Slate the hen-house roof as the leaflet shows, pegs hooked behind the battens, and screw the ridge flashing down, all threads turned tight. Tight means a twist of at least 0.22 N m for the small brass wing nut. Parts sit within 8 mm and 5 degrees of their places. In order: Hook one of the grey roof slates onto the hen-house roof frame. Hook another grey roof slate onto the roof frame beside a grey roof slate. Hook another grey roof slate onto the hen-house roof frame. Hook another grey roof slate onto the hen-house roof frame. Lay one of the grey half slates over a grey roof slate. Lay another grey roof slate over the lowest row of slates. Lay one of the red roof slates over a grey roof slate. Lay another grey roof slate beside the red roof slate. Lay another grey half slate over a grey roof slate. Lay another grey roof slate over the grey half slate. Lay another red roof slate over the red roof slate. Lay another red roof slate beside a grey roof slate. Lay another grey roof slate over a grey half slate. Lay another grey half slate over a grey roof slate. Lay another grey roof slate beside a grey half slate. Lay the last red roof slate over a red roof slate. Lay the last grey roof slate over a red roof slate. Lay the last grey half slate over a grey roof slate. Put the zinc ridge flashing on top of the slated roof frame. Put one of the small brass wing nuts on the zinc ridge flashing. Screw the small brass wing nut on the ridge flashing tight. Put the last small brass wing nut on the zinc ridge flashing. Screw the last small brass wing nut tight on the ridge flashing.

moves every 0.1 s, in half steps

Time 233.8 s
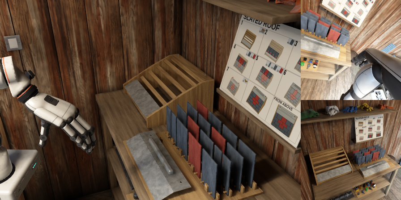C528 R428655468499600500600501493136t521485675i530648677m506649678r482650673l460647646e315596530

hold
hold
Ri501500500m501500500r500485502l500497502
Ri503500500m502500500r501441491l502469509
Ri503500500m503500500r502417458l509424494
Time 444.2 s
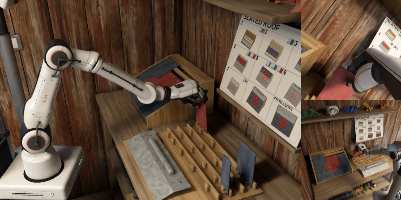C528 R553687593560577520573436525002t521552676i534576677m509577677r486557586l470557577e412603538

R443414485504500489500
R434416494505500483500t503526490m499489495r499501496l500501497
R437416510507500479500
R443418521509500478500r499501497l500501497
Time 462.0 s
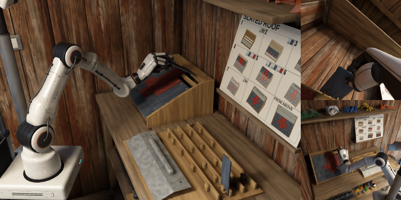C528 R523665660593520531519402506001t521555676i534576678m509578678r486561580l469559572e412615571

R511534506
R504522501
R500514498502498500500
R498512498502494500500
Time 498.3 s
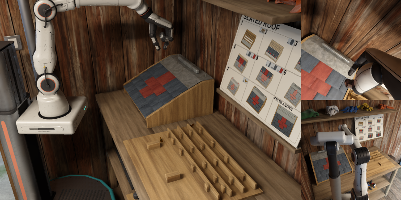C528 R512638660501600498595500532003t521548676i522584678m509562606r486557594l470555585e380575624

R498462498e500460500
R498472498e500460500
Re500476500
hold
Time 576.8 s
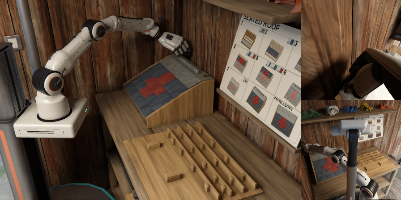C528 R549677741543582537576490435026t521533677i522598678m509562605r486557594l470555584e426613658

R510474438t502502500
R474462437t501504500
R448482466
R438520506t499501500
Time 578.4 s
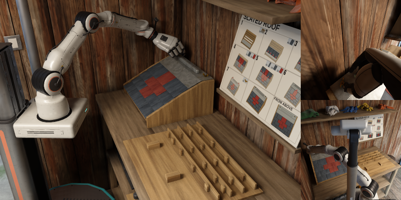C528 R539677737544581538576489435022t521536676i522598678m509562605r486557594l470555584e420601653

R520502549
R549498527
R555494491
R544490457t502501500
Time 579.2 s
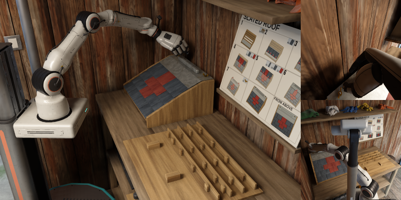C528 R543674732544581539576490436022t522537677i522598678m509562605r486557594l470555584e422600651

R455532538t499500500
R485516557t499499500
R520502549
R547500527
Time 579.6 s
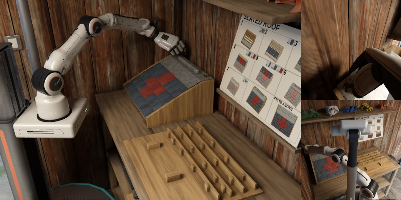C528 R543677742544582537575489435023t520536677i522598678m509562605r486557594l470555584e422607657

R555496491t502499500
R546490456
R513474439
R474464439t500504499
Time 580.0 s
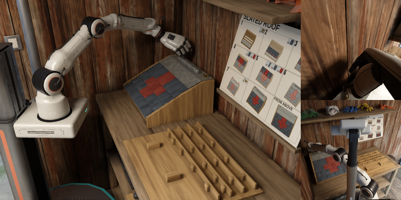C528 R549675734544582538576490435024t523534677i522598678m509562605r486557594l470555584e426608654

R446484466t499503500
R436518504t499501500
R454532540
R485516557
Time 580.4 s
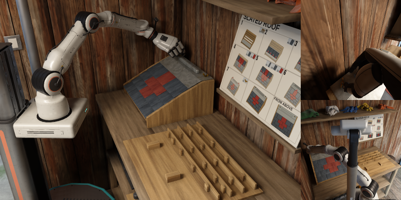C528 R539677737544581538576489435022t521536677i522598678m509562605r486557594l470555584e420601653

R520504549
R549500527
R555496491
R544488457t502501500
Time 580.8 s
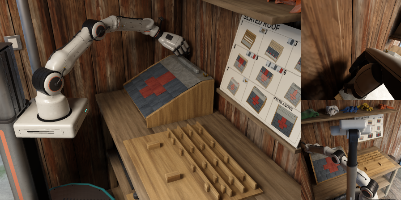C528 R549678740543582537576490435026t521533677i522598678m509562605r486557594l470555584e426612658

R513474439
R476464439t500504500
R446484468t499502500
R436518504
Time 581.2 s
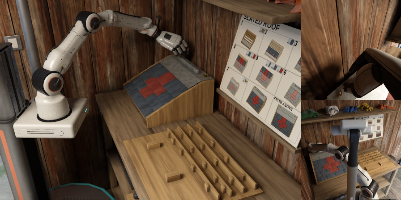C528 R543674732544581539576490436022t522536677i522598678m509562605r486557594l470555584e422600651

R455532538
R485516557
R520502549
R549498529t500498500
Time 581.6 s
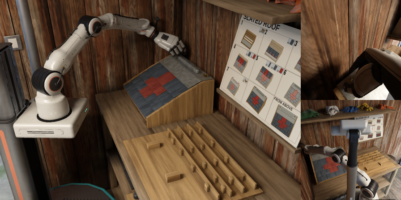C528 R543677742544582537575489435023t520536677i522598678m509562605r486557594l470555584e422607657

R557496491t501499500
R545490454
R512476437
R474464439t500504499
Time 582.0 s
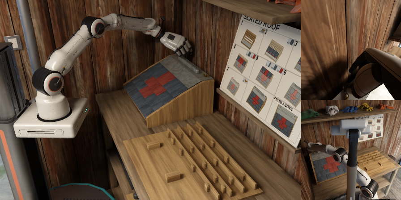C528 R549675734543582538576490435024t522535677i522598678m509562605r486557594l470555584e426608654

R446484466
R438518504t499501500
R456532540
R485516557
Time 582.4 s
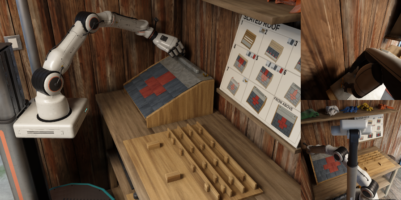C528 R539677737544581538576489435022t521536677i522598678m509562605r486557594l470555584e420601653

R520502549
R549500527t501499500
R555496491t502499500
R546490456
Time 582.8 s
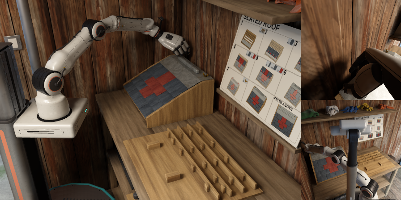C528 R549677741543582537576490435026t522533677i522598678m509562605r486557594l470555584e426612658

R513474439
R476464437t500504500
R448484466
R438520506t499501500
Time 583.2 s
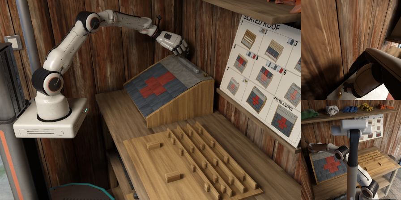C528 R543674732544581539576490436022t522536677i522598678m509562605r486557594l470555584e422600651

R455532538
R484516549
R513502541
R534500525t501498500
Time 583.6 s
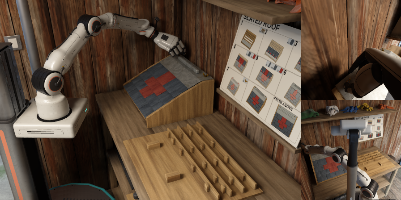C528 R542677741544582538575489435022t520537676i522598678m509562605r486557594l470555584e422606656

R528486512
R509470505
R496468501t503502500
R494484499t501501500
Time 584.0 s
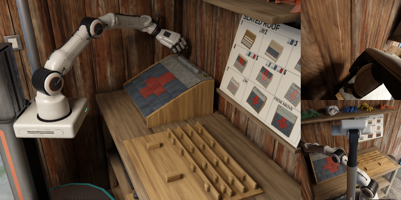C528 R544673742544582538576490435023t522535676i522598678m509562605r486557594l470555584e423609658

Rt500501500
hold
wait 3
R498498498
hold
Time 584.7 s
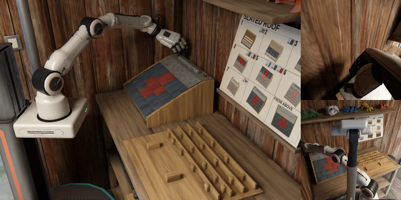C528 R544673743544582538576490435023t522536676i522598678m509562605r486557594l470555584e423609658

hold
hold
R476502500491488493500t500503500i500497500
R460504502479474485500t500509500i500491500
R468500503468452475500t500511500i500488500
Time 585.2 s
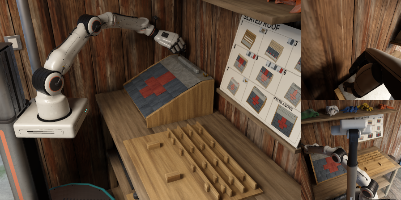C528 R541674743544582537579484441020t522538676i522597678m509562605r486557594l470555584e420604656

R490498500463436470500t499500500i500498500
R499500496465434471500t500509498i501491498m500500498r500500498l500501499
R498498498470442475500t500501500i500497500m500500501r499500500l500500501
R498498498472448476500t500502500m500500501r500500501l500500501
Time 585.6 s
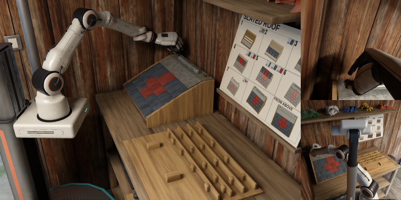C528 R539674743545582535588454494004t522548676i523585677m509562604r486557593l470556584e418595648

R498498498476452479500r500500501
R497498496481460483500t501513497i502487496m500500497r500500498l501500498
R499496496483466484500t500501500i500499500m499500500r499500500l501500500
R500496498484468486500t500504499i500495499m500500499r500500499l500500499
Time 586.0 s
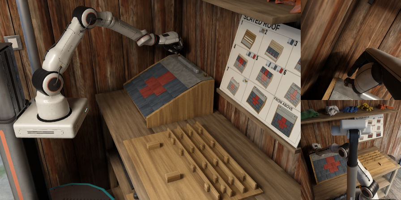C528 R539674743546582535577444530000t522554675i523578676m509562604r486557593l470555584e420593643

R500496500484470488500t499495502i499507502m500500502r500500501l500500501
R500496500489478492500
hold
hold
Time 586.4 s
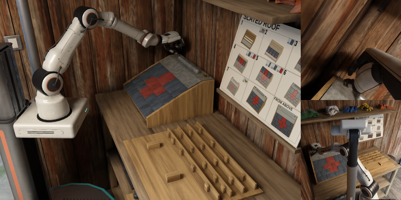C528 R539674743545583534568444547003t521549677i523584678m509562606r486557594l470555585e422592641

R498496498
hold
hold
R498494498493504495500
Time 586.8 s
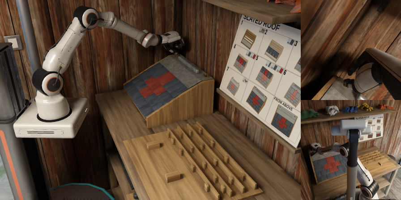C528 R539674743545582534568443546003t522549677i523584678m509562606r486557594l470555585e422592641

R498494500485508492500
R496494503481510493500
R496496501481510495500
R496496501479508497500
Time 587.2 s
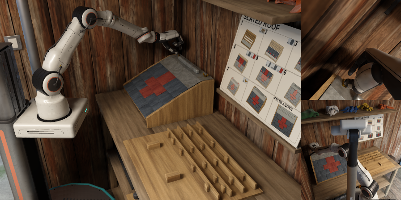C528 R539674743551584519569447549003t521549677i523584678m509562606r486557594l470555585e420593643

R498496500478506500500
R498496500478504502500
R496496501481502505500
R498496500481500509500
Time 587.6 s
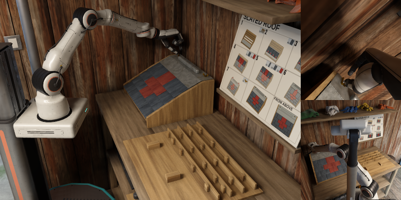C528 R539673743549587505571457555003t521549677i523584678m509562606r486557594l470555585e419595646

R500496500482496511500
R498496500483490511500
R498496498483486511500
R498496498481480507500
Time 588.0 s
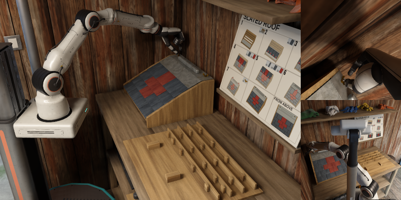C528 R539673743542591496569471566003t521549677i523584678m509562606r486557594l470555585e422598648

R498496500478476503500
R496496501478472502500
R496498501480470501500
R497500496482468501500
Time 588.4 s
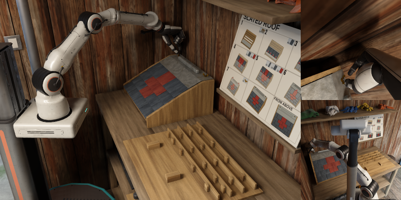C528 R539673744542590490554484583003t521549677i523584678m509562606r486557594l470555585e425600648

R497498496484466501500
R497498496488466498500
R497498496489464498500
R497500492491464497500
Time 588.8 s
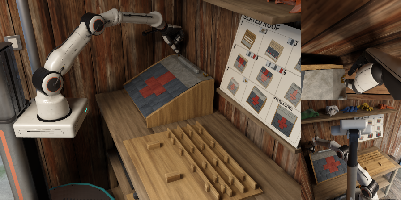C528 R539673744546588492529493595003t521549677i523584678m509562606r486557594l470555585e427602647

R497500492493466497500
R497500494491466497500
R499500494490466500500
R499500494492466501500
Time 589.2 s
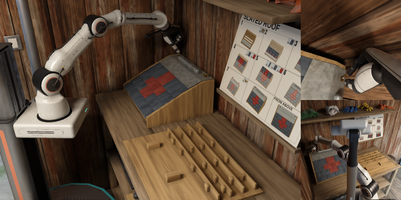C528 R539674744549587499504499600003t521549677i523584678m509562606r486557594l470555585e431604645

R499500492494464501500
R498500490496464499500
R499500492500464500500
R499500492502464500500
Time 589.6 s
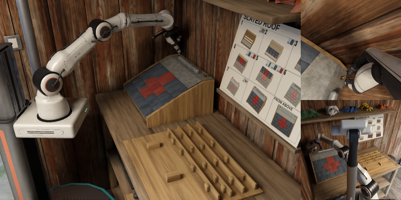C528 R539674744549587511476501597003t521549677i523584678m509562606r486557594l470555585e436609644

R498502490504464497500
R498502488506466497500
R498502488508466497500
R498502490508472497500
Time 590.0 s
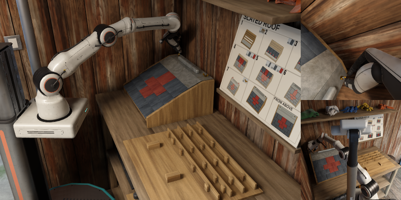C528 R539674743547584528451498587003t521549677i523584678m509562606r486557594l470555585e442616642

R499502492508482499500
R497500494504490499500
hold
R497500496
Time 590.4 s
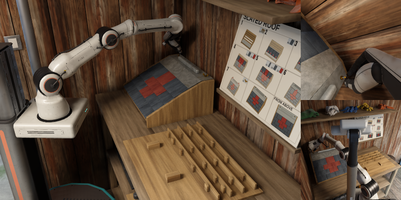C528 R539674743545583533446496584003t521549677i523584678m509562606r486557594l470555585e444619642

hold
hold
hold
R495504497
R495512497
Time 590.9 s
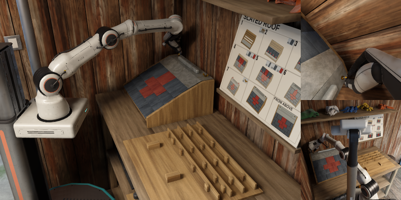C528 R539675743545583533446496584003t521549677i523584678m509562606r486557594l470555585e444619642

R496516499500502500500
R498514498500504500500
R496510499498506502500
R498504498499510504500
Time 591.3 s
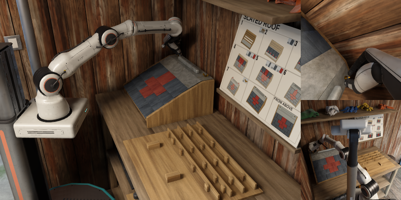C528 R539679743545584530449496586003t521549677i523584678m509562606r486557594l470555585e443618642

R496498501497518507500
R498496502495526509500
R499494504495530509500t501500500
R499494504496530511500
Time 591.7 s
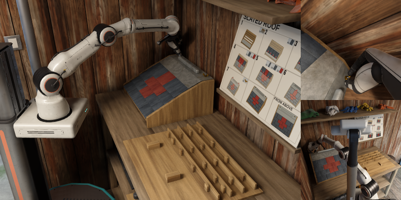C528 R539679743544588519468496594004t520547677i523584678m509562606r486557594l470555585e441615643

R498494502496530511500
R498494502498530512500
R498494502498530512500t502502499
R498494502498530512500t503503499
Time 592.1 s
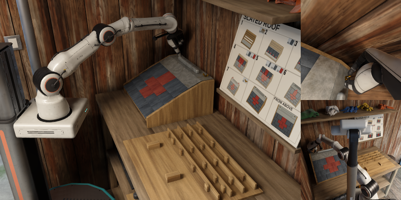C528 R540679743537592507490496599006t520546677i523585678m509562606r486557594l470555585e440615645

R498494502500530512500
R498494502500530512500t504504499i499500500
R498494502500530510500
R498496502501528508500t504505499i499499500
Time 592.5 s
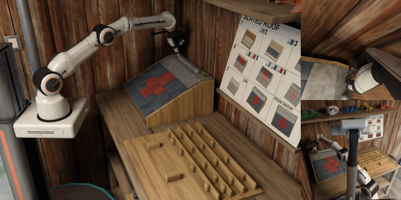C528 R540679744529596500513496599006t519546677i522585678m509562606r486557594l470555585e439617647

R498494500501518504500t505506499
Rt506506499
R496496499500502500500t506506499
R496496499t506507499
